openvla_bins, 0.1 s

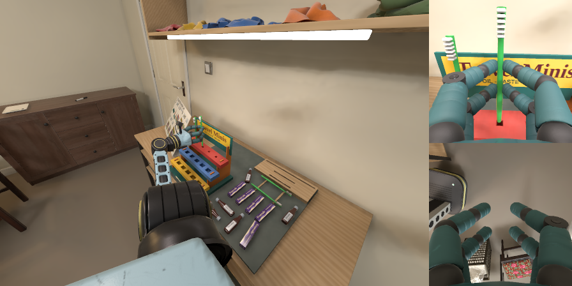R 473 542 -210, 2 83 55, 58 44 -68, 24, tips 19 -20 131, 19 20 131, -19 20 131, -19 -20 131. L -67 -60 774, 75 -37 55, 66 41 -63, 2, tips 19 9 130, 19 -10 131, -19 -10 130, -19 8 131. Base. Head 70 34. Camera 647, 0 -83 -56

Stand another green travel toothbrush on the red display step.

128 128 128 128 128 128 55 128 128 128 128 128 128 128 128 128 128 128 128 128 130 130 128 128 128 0 128 128 128 128 128 128 128 128 128 128 128 128 128 128 128 128 128
